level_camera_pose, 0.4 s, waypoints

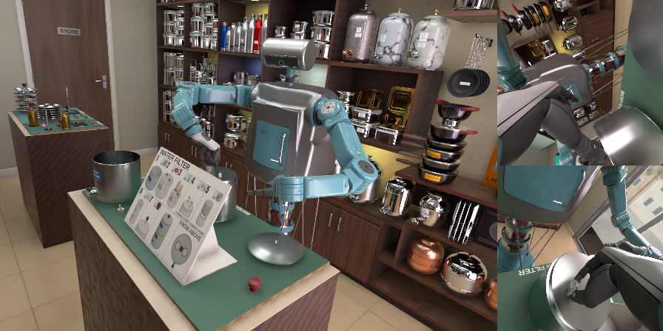R -119 437 1178, 0 100 0, 96 0 -29, 9, tips 10 29 124, 17 60 125, 6 45 63. L 77 437 1001, -71 37 60, -66 -3 -75, 71, tips 16 12 123, 15 -105 124, 6 -44 74. Base. Camera 632, 2 34 94, 100 -7 0
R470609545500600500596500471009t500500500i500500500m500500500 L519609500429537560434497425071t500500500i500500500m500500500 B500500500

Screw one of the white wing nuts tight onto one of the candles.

R470609544500600500595500470000t513517496i502486495 Lt499500500i500499500
